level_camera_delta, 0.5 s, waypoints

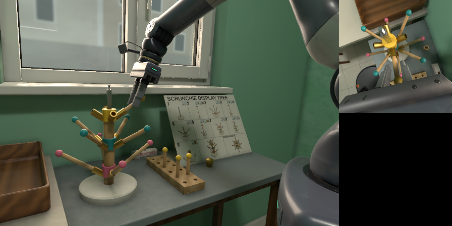R -102 90 670, -31 94 -16, -48 0 87, 27. Camera 357, 1 17 99, 100 -5 0

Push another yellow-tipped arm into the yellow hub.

R585357593505497498500
